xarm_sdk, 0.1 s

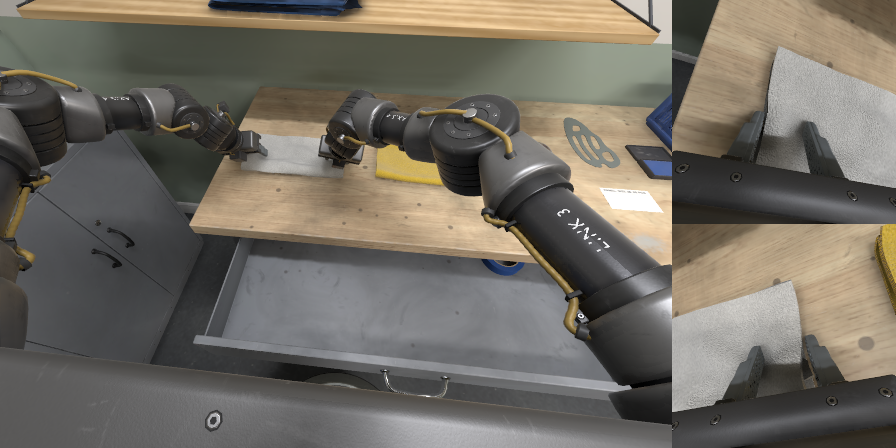R 741 65 175, 59 14 -79, 0 -98 -18, 49. L 742 310 175, 59 -14 -80, 0 -98 17, 46. Base. Head 6 54. Camera 122 7 713, 58 6 -81, 10 -100 0
right.set_servo_cartesian([741.4, 64.5, 175.5, -167.3, -35.5, -7.6])
right.set_gripper_position(378)
left.set_servo_cartesian([741.7, 310.2, 174.8, 167.8, -35.3, 6.9])
left.set_gripper_position(357)
base.move(0.0, 0.0, 0.0)
head.move(5.7, 54.4)

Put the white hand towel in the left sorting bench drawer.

right.set_servo_cartesian([741.1, 69.8, 174.3, -167.9, -35.6, -7.2])
right.set_gripper_position(326)
left.set_servo_cartesian([742.4, 305.4, 174.5, 167.8, -35.3, 6.9])
left.set_gripper_position(303)
base.move(0.2, 0.0, 0.0)
